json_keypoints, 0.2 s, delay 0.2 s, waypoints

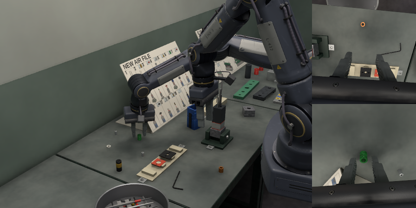R 648 -25 28, 14 -21 -97, 83 56 0, 30. L 361 72 180, -9 2 -100, 19 98 0, 47. Base. Camera 77 1126 721, 36 -84 -41, -92 -39 -2
{"right": {"points": [631.3, 0.4, 144.2, 627.8, -39.2, 28.2, 669.0, -11.3, 28.1]}, "left": {"points": [371.5, 69.9, 299.4, 367.5, 104.5, 179.8, 355.1, 39.0, 179.8]}, "base": [0.0, 0.0, 0.000]}

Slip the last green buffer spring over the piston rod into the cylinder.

{"right": {"points": [630.7, 0.6, 144.3, 636.5, -32.9, 28.3, 660.1, -17.0, 28.4]}, "left": {"points": [371.3, 69.5, 298.9, 367.0, 104.4, 179.5, 355.2, 38.8, 179.3]}, "base": [0.4, -0.3, 0.000]}
